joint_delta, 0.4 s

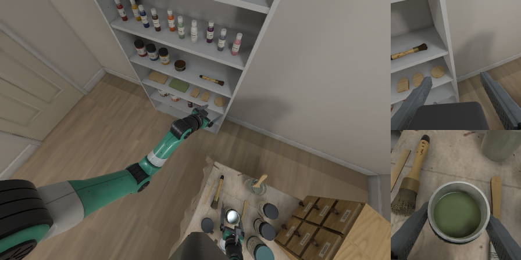R joints 33 -19 90 -141 56 -77, 252 -212 36, 55 26 -80, 43 -90 0, 80. L joints 0 13 99 0 -54 0, 535 200 271, 84 0 -54, 0 -100 0, 80. Torso joints 480. Base. Camera 240 39 851, 26 25 -93, 69 -72 0

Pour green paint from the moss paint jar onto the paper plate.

R484508479503479504485 B500500500
